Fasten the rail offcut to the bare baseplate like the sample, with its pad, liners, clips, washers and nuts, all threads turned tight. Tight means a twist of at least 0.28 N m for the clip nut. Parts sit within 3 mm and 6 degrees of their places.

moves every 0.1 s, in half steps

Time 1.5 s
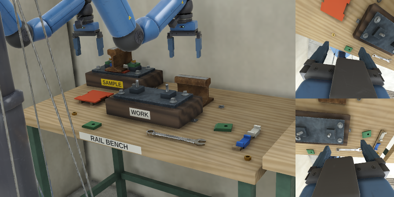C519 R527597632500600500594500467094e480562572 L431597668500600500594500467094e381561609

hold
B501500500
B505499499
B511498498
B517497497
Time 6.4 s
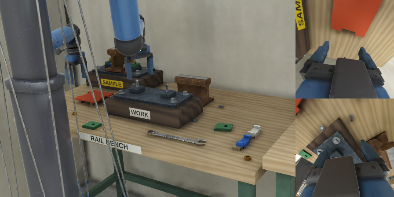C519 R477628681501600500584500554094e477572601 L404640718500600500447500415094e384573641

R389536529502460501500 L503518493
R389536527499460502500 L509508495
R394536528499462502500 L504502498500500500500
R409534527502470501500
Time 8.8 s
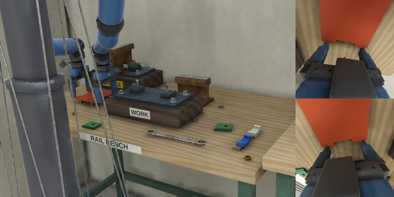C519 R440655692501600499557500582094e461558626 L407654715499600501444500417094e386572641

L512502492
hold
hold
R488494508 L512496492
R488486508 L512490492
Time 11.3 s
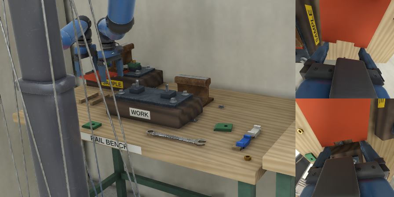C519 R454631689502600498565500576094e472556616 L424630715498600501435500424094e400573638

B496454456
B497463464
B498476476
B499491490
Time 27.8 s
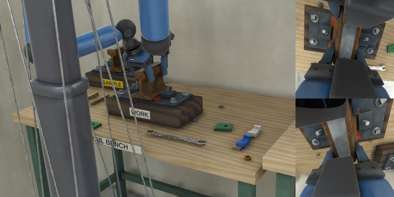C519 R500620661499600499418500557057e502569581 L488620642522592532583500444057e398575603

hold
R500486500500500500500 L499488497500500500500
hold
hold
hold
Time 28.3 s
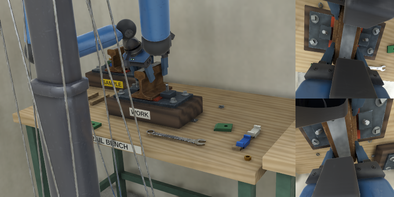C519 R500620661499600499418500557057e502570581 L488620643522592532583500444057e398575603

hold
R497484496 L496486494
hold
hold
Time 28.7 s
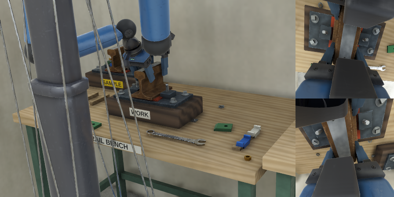C519 R500620661499600499418500557057e502570581 L488620643522592532583500444057e398575603

hold
R498484495 L496486494
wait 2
R497484496
R497496496500500500523 L497498496500500500523
hold
R498496495500500500500 L498496495500500500500
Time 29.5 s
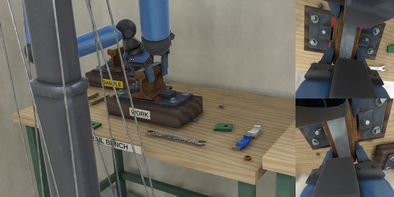C519 R500620661499600499418500557058e502569582 L488620643522592532583500443058e398575603

hold
hold
R499504497
L498502499
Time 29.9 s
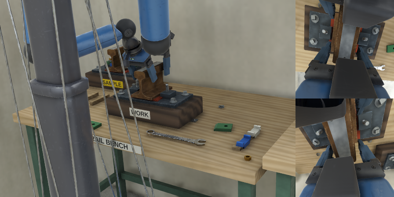C519 R500620660499600499418500557080e502569581 L488619642522592532583499444080e398575603

R507506508 L493506492
R517512520 L484512478499500502500
R530510538 L473510460
R543504553500502500500 L463504445498500499492
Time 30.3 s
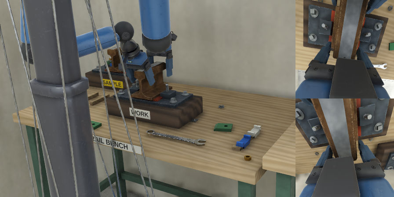C519 R504622665499600499418500557080e503567586 L485621637522592532583500444080e394574603

R558504527501516503500 L446510448492484498500
R573512476502534505500 L434522462483460494500
R581518433504546506500 L428532475475442492500
R581516415505550507500 L425536485472432493500
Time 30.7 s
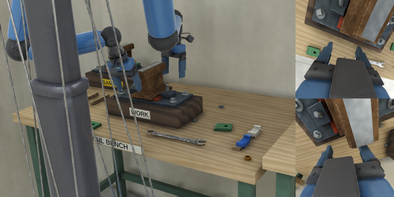C519 R519625663495600501432496574080e508569583 L471626629518595526594491468072e381571602

R577516404503550508500 L423538488472426493500
R568518400502548510500 L422538490473424495500
R560518398502546510500 L421538492476424499500
R555518395500542509500 L423538493478424500500
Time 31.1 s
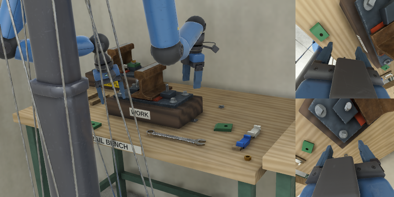C519 R534629641489599506464490593080e510575564 L454635626510599514596487526072e373566593

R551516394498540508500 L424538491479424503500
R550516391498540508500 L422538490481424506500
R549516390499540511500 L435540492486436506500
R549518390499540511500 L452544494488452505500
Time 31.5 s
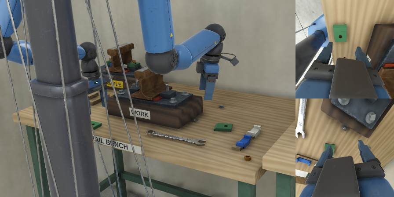C519 R545632617484598510495489599080e505577549 L438644625502600503567496574072e373563579

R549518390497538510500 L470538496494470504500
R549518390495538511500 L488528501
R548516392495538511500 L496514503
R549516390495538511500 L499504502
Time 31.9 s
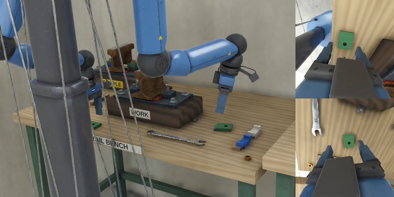C519 R556636593479597514526491596080e499576544 L434650624500600500557500582072e377563575

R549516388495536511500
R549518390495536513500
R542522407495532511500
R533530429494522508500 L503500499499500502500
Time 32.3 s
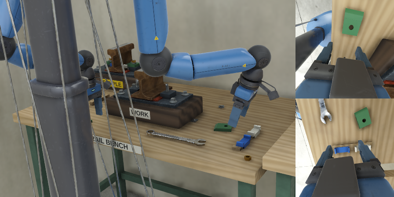C519 R565640570474595519552497586080e502577546 L434650624500600500557499582072e377563575

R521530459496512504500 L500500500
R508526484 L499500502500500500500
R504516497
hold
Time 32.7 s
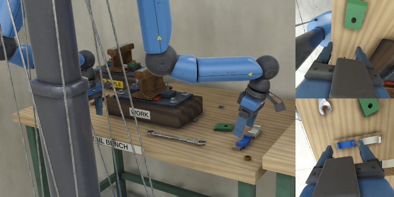C519 R568646564473595519556500583080e505577546 L434650624500600500557500582072e377563576

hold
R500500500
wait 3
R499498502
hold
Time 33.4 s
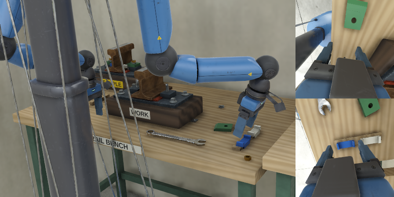C519 R568646565473595518556500583080e505577546 L434650624500600500557500582072e377563576

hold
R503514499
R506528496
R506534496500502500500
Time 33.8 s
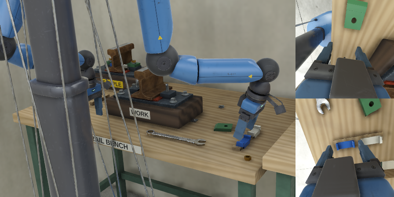C519 R568649564473595518556500583080e506576546 L434650624500600500557500582072e377563576

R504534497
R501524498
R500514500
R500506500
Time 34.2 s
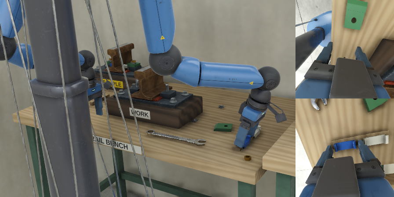C519 R569654564473595519557500582080e508576547 L434650624500600500557500582072e377563576

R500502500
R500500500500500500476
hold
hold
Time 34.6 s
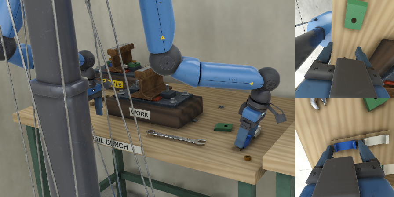C519 R569655564474595519557500582072e508576547 L434650624500600500557500582072e377563576

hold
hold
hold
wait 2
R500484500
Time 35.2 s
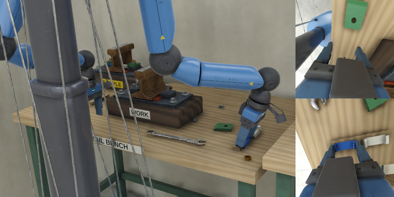C519 R569654564473595518557500582065e508576547 L434650624500600500557500582072e377563576

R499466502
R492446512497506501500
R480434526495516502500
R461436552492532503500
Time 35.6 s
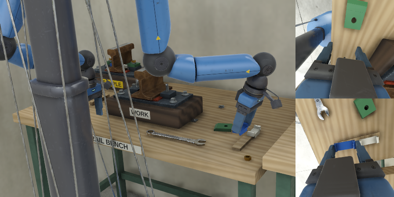C519 R566642568475595518564502577065e504577546 L434650624500600500557500582072e377563576

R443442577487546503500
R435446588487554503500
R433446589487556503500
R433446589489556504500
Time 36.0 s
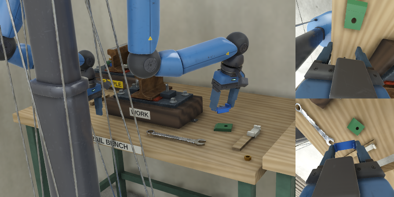C519 R552630587481597516589510545065e493576542 L434650624500600500557500582072e377563576

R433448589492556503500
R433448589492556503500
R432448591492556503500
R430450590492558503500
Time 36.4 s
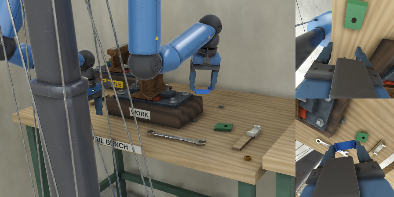C519 R537619606488598516599512504065e494576537 L434650624500600500557500582072e377563576

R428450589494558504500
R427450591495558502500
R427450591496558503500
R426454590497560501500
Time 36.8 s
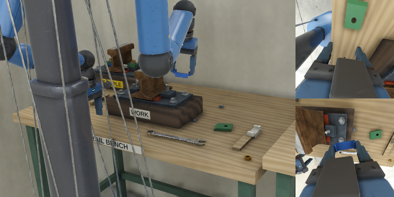C519 R522608626494599516591512461065e501577543 L434650624500600500557500582072e377563576

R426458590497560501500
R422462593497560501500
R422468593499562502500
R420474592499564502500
